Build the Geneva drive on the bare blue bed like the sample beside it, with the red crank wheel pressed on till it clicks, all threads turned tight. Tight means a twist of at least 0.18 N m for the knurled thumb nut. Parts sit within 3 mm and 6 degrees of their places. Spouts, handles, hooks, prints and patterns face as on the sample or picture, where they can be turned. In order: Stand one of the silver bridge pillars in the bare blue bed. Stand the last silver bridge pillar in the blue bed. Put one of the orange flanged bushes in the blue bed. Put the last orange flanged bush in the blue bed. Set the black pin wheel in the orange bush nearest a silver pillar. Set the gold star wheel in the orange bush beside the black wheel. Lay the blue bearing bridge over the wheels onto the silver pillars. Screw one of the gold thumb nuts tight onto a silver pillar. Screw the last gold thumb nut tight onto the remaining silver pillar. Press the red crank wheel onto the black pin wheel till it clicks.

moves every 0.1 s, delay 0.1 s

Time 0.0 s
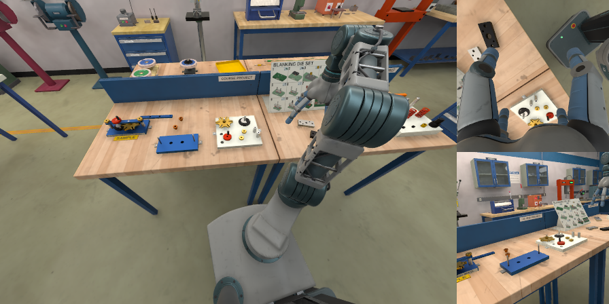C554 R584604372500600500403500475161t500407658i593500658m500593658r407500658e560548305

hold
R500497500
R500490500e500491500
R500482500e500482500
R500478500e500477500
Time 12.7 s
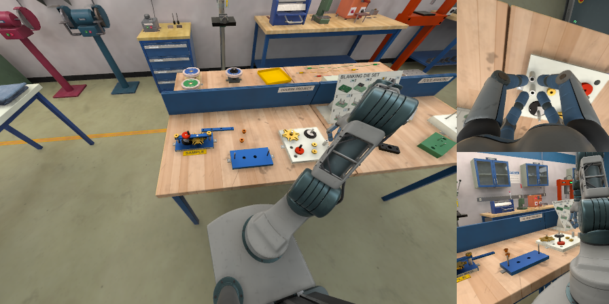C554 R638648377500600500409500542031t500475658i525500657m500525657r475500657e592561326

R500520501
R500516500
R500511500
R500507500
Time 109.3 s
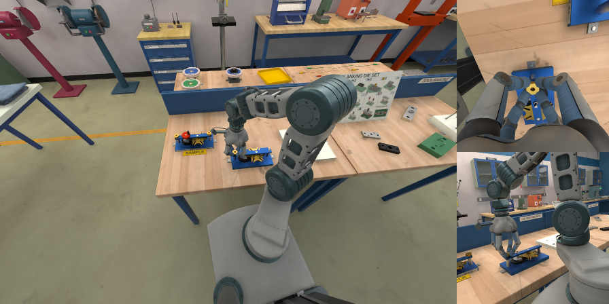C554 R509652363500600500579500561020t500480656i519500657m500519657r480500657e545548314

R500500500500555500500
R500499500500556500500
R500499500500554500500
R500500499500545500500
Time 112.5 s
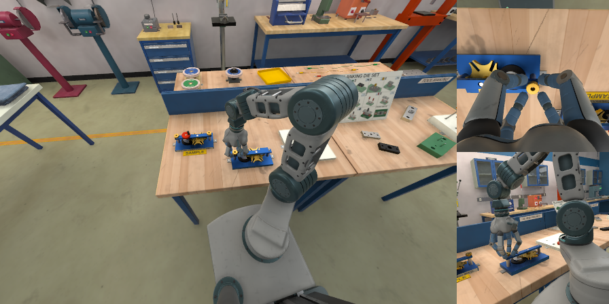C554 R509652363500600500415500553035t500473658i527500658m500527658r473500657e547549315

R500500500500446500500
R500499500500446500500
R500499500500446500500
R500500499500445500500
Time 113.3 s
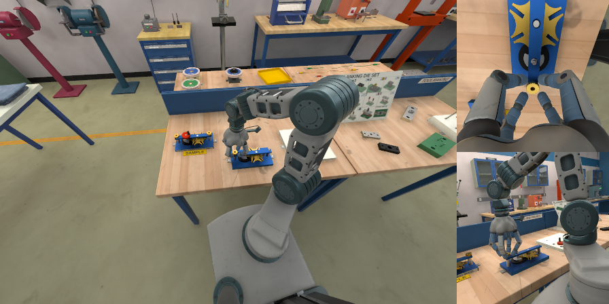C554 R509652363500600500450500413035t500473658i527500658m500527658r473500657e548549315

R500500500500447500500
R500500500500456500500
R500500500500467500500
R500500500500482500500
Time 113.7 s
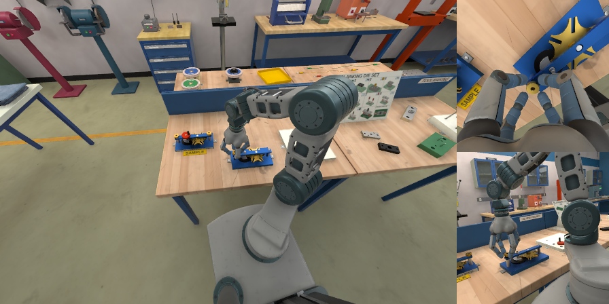C554 R509652363500600499523499403035t500473658i527500658m500527658r473500657e548549316

R500500500500494500500
hold
hold
R500500500500502500500t500506500i494500500m500495500r504500500
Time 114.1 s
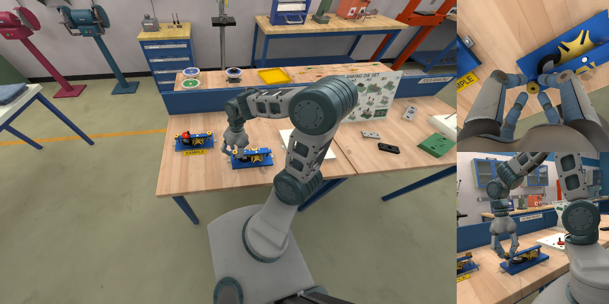C554 R509652363500600499538499408035t500473658i527500658m500527658r473500657e548549316

R500500500500505500500
R500500500500513500500t500506500i494500500m500495500r504500501
R500500500500522500500t500506500i494500500m500495500r504500501e504502499
R500500500500536500500t500501500i499500500m500495500r505500500
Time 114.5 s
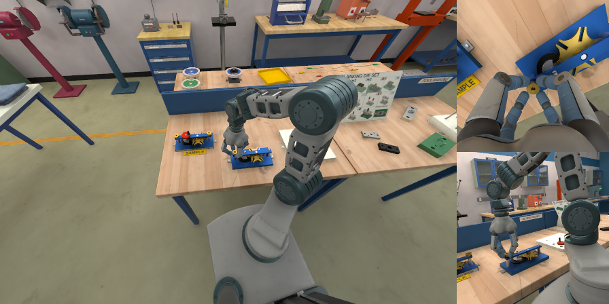C554 R509652363500600499529499404025t500479658i522500658m500523658r476500657e548549316

R501500499500548500500t500500499i499500499m500499499r506500499
R500500500500554500500t500504499i496500499m500497499r502500499
R500500500500555500500t500509497i489500496m500492496r507500497
R500500499500555500500t500512495i483500492m500485493r513500493
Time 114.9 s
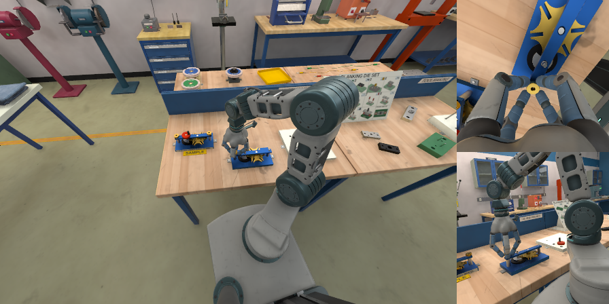C554 R509652363500600500466500406023t500479658i522500658m500522658r479500658e549550315

R500500499500555500500t500514493i480500490m500481491r518500491
R499500500500555500500
R499500500499556500500i482500491
R499500500499556500500
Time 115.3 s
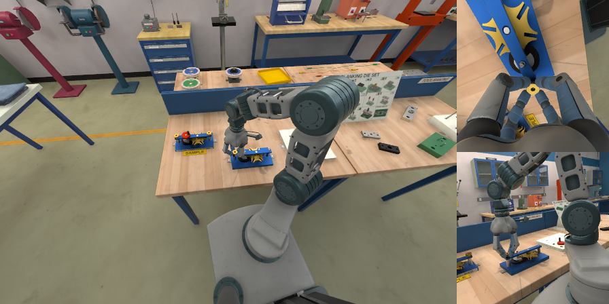C554 R509652363500600500408500461020t500481658i519500658m500520658r480500657e548549315

R499499500500555500500r516500492
R499499500500555500500
R499500500500555500500
R499500500500555500500
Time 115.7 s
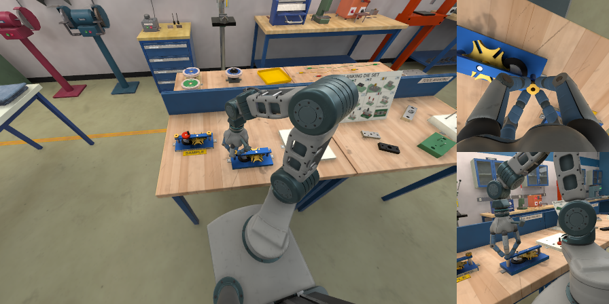C554 R509652363500600500409500541020t500481658i519500658m500520658r480500657e547549315

R500500500500556500500
R500500500500556500500e501501501
R500500500500555500500
R500499500500555500500
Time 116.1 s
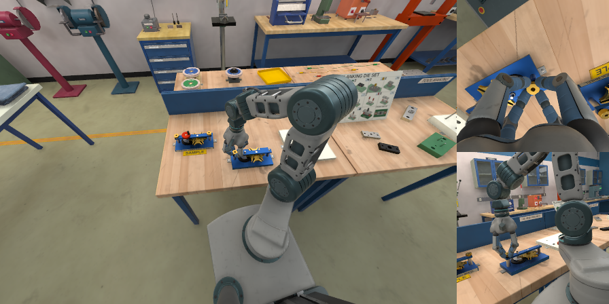C554 R509652363500600500468500595020t500481658i519500658m500520658r480500657e547549315

R500500501500556500500
R500500500500556500500
R500499500500555500500
R500500500500555500500
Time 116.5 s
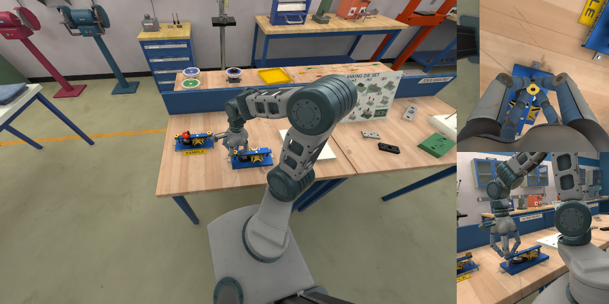C554 R509652363500600500548500588020t500481658i519500658m500520658r480500657e546548315

R500500500500555500500
R500500500500556500500
R500500500500556500500
R500499500500555500500e500500499
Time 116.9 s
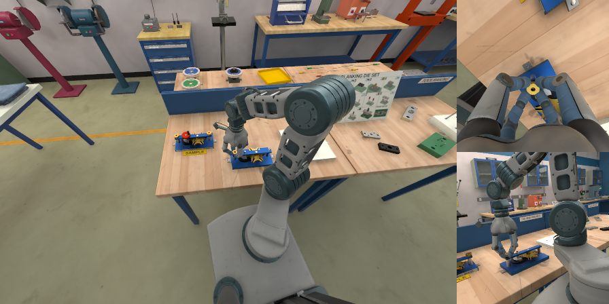C554 R509652363500600500597500525020t500481658i519500658m500520658r480500657e544548314

R500500500500553500500
R500500500500545500500
R500500500500534500500
R500500500500519500500
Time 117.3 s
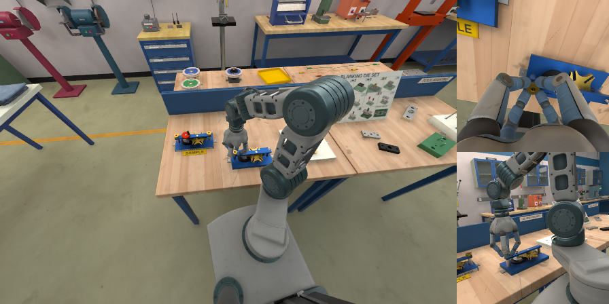C554 R509652363500600500587500451020t500481658i519500658m500520658r480500657e544548313

hold
hold
hold
R500499500500496500500t500506497i491500496m500491496r508500496
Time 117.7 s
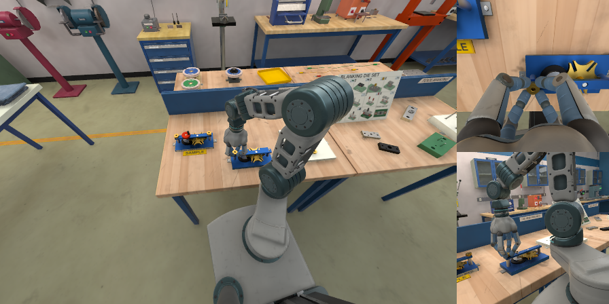C554 R509652363500600500578500437020t500481658i519500658m500520658r480500657e543548313

R500499499500491500500t500501500i501500500m500501500r499500500
R500500500500481500500t500498500i502500500m500502500r498500500
R500500500500471500500t500496500i504500500m500504500r496500500
R500500500500460500500t500492499i507500499m500507499r493500499
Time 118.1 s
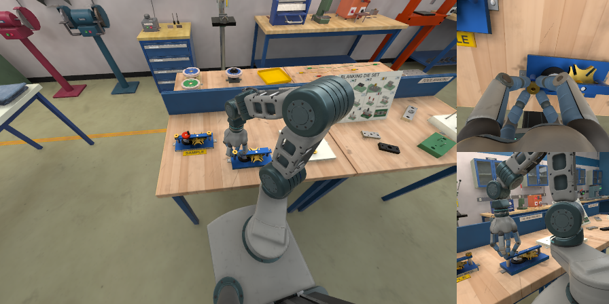C554 R509652363500600500586500449023t500480658i521500658m500522658r479500658e543548313

R500500500500451500500
R501500500500446500500i504500500m500503500r497500500
R500500500500445500500t500499500i501500500
R500500500500446500500
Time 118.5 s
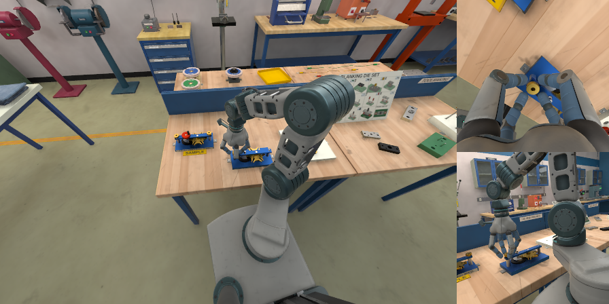C554 R509652363500600500599500515037t500472658i528500658m500528657r473500657e544548314

R500500500500446500500t500501500
R500500500500446500500
R500500500500445500500
R500500500500445500500
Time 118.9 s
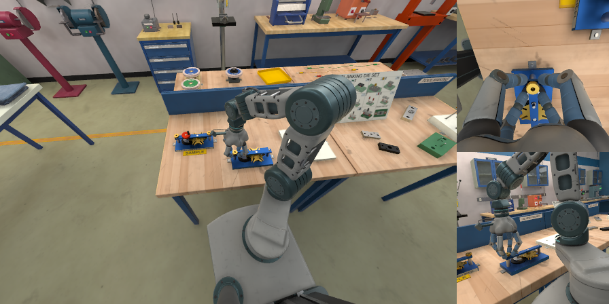C554 R509652363500600500557500582036t500473658i528500658m500528658r473500657e545548314

R500500500500446500500
R500500500499446500500
R500500500499446500500
R500500500500446500500
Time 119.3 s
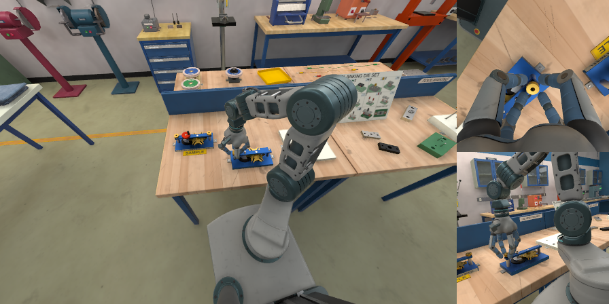C554 R509652363500600500480500598036t500473657i528500658m500528658r473500657e546549315

R500499500500446500500
R500499500500445500500
R500500500500445500500
R500501500500446500500
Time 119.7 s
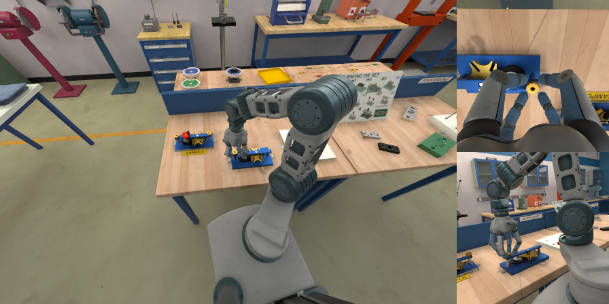C554 R509652363500600500415500553036t500473657i528500658m500528658r473500657e547549315

R500500500500446500500
R500500500500446501500
R500500500500446500500
R500500500500445500500
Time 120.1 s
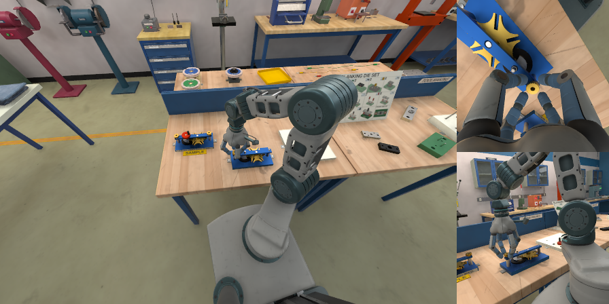C554 R509652363500600499403500476036t500473657i528500658m500528658r473500657e547549315

R500500500500445500500
R500500500501446500500
R500499500501446500500
R500499500500446500500
